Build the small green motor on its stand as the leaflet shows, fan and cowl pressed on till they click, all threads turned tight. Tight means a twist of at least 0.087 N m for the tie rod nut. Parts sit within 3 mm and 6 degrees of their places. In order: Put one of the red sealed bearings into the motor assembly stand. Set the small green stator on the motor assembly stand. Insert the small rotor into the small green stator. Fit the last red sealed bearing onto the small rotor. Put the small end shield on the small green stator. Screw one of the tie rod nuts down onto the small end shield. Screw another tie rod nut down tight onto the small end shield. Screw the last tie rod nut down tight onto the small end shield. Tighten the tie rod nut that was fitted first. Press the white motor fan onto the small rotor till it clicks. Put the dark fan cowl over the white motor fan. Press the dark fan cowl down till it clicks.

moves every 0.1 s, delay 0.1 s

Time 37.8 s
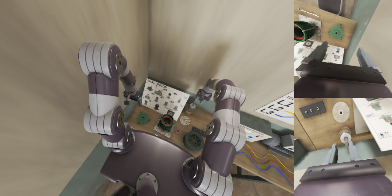C555 R610681362500600500415500552036e585584309 L475654345500600500408500538094e470539306

R497503507
R497504508
R497504507
R498506504
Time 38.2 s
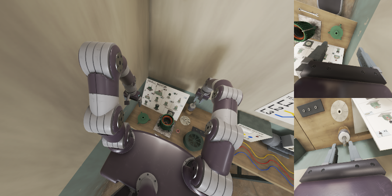C555 R609682364500600500415500552036e585588311 L475654345500600500408500538094e470539306

R499509501
R500517499
R500524499
R500525499
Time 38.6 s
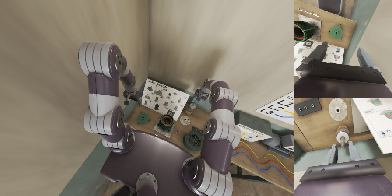C555 R609687366500600500415500552036e585593312 L475654345500600500408500538094e470539306

R500521499
R500515498
R500510498
R500504499
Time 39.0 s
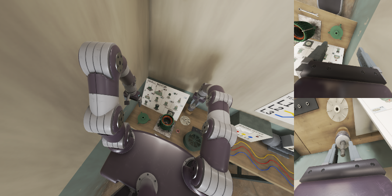C555 R609697365499600500415500552036e585600313 L475654345500600500408500538094e470539306

hold
R499499499
R499499499500499500464
hold
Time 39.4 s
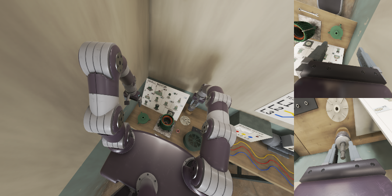C555 R608698366499600500415500552036e585601313 L475654345500600500408500538094e470539306

hold
hold
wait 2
R500494499
R500488499
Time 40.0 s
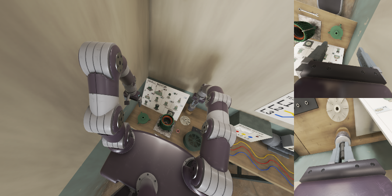C555 R608698366500600500414500551014e585601313 L475654345500600500408500538094e470539306

R500475499
R499461499
R498448498
R497443497
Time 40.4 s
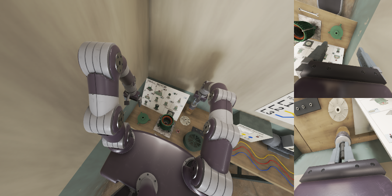C556 R608688365499600499414500551014e584594312 L475654345500600500408500538094e469539305

R494444495
R490448492
R483451487
R477456481
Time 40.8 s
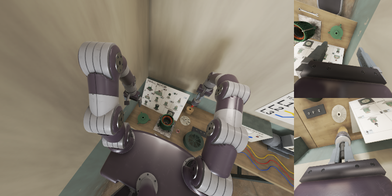C556 R605666362499600500414500552014e582577307 L475654345500600500408500538094e470539306

R471462476
R467468472
R464476470500500500500
R462482468
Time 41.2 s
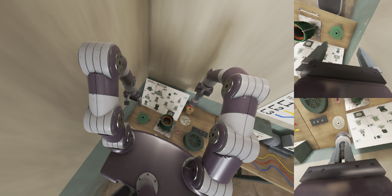C555 R592653352500600500414500552014e574560298 L475654345500600500408500538094e470539306

R462485468
R462486468
R461486467
R461486467
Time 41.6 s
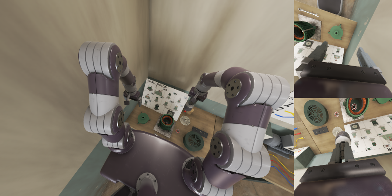C555 R576649339500600500414500552014e565548287 L475654345500600500408500538094e470539306

R462486468
R462486468
R462483474
R464480482
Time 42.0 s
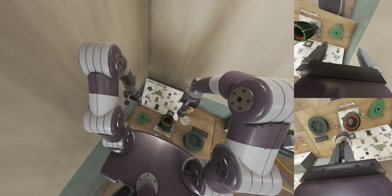C555 R559645326500600500414500552014e557540276 L475654345500600500408500538094e470539306

R468475495
R473473505
R478481511
R484493510
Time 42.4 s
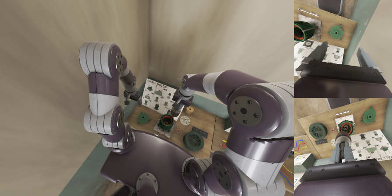C555 R546636325500600499414500551014e552537270 L475654346500600500408500538094e471539307

R490508506
R495522502
R498533499
R500541498
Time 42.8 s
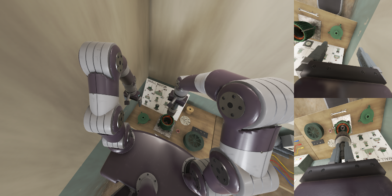C555 R543644328500600500414500552014e550539274 L475654345500600500408500538094e470539307

R500543498
R500541499e496520532 Le500500500
R500534498
R500526497
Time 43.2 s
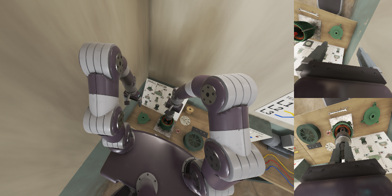C555 R543665328500600500414500552014e548548287 L475655345500600500408500538094e470540306

R500517498
R500511498
R500506498
R500502499
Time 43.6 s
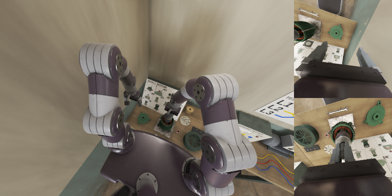C555 R543674328500600500414500552014e547555294 L475655345500600500408500538094e470540306

hold
R500496498
hold
hold
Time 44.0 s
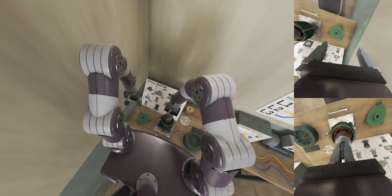C555 R542675328500600500414500551014e547556295 L475655345500600500408500538094e470540306

hold
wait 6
R501496499
R501498499
R501500498
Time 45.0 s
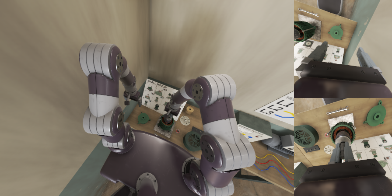C555 R543675328500600500414500551014e547556295 L475655345500600500408500538094e470540306

R501501498
R500501498
R500501498
R500501498
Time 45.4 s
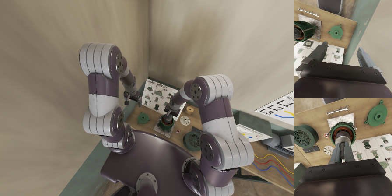C555 R543678328500600500414500551014e547558296 L475655345500600500408500538094e470540306

R500500498
R500500499
R500501499
R501501498
